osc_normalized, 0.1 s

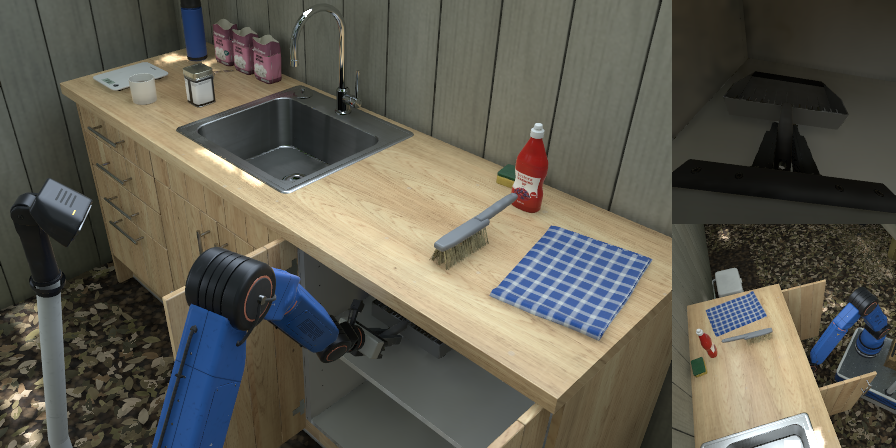R 718 646 567, 59 61 -53, 72 -70 0, 22. Camera 633 -709 1824, -4 83 -55, 100 4 -1

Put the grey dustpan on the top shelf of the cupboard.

[0.004, 0.008, 0.000, 0.000, 0.000, 0.000, 0.82]
